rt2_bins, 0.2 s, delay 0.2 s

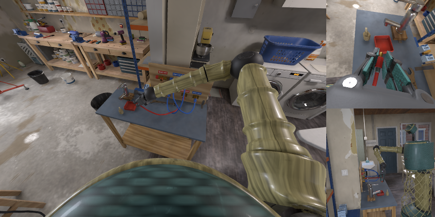R 733 203 1007, 38 56 -73, 83 -56 0, 19. Head 0 49. Camera 129 0 1622, 66 0 -75, 0 -100 0

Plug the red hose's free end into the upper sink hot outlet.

0 137 113 140 128 127 98 255 128 128
